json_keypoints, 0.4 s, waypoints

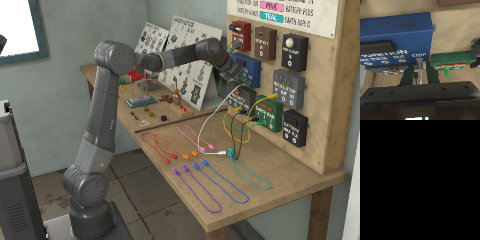R 752 92 1039, 71 0 -71, 0 -100 0, 26. Base. Camera -46 -1096 1541, 36 83 -42, 91 -42 -6
{"arm": {"points": [667.2, 92.6, 1123.2, 752.3, 115.2, 1038.5, 752.1, 68.8, 1038.6]}, "base": [0.0, 0.0, 0.000]}

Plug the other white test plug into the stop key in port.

{"arm": {"points": [652.8, 91.8, 1132.3, 738.0, 114.9, 1047.9, 737.9, 68.5, 1047.8]}, "base": [-0.8, 0.0, 0.001]}
